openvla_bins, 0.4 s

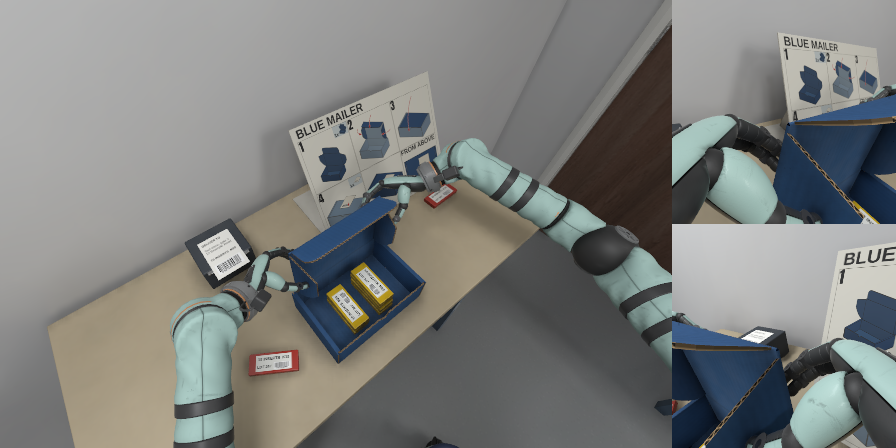R 88 -15 661, -46 89 5, -83 -44 34, 49, tips 12 8 105, 18 70 105, 4 70 105. L -69 86 589, 78 12 61, 34 75 -57, 49, tips 12 -8 105, 18 -69 106, 4 -70 106. Base. Camera 695, -1 -60 -80

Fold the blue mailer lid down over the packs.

137 143 127 149 115 137 151 128 128 128 128 128 128 128 128 128 138 143 127 149 114 136 150 128 128 128 128 128 128 128 128 128 128 128 128
